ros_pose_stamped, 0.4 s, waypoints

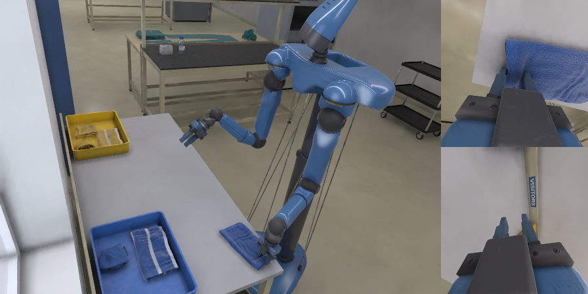R 539 -276 1128, 77 0 -64, 64 0 77, 31. L 368 339 836, 2 -8 -100, 24 -97 8, 35. Base. Camera 1098 1068 2045, -42 -73 -54, -89 44 11
right_pose: {position: {x: 0.5394, y: -0.2756, z: 1.1280}, orientation: {x: 0.640, y: 0.641, z: 0.300, w: 0.299}}
right_gripper: {position: 0.0310}
left_pose: {position: {x: 0.3676, y: 0.3389, z: 0.8362}, orientation: {x: 0.992, y: 0.120, z: 0.006, w: 0.041}}
left_gripper: {position: 0.0355}
base: {forward: 0.0000, left: 0.0000, turn_left: 0.000}

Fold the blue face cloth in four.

right_pose: {position: {x: 0.5396, y: -0.2753, z: 1.1281}, orientation: {x: 0.640, y: 0.641, z: 0.300, w: 0.299}}
left_pose: {position: {x: 0.3682, y: 0.3351, z: 0.8342}, orientation: {x: 0.991, y: 0.120, z: 0.009, w: 0.064}}
left_gripper: {position: 0.0163}
base: {forward: 0.0000, left: 0.0001, turn_left: 0.000}
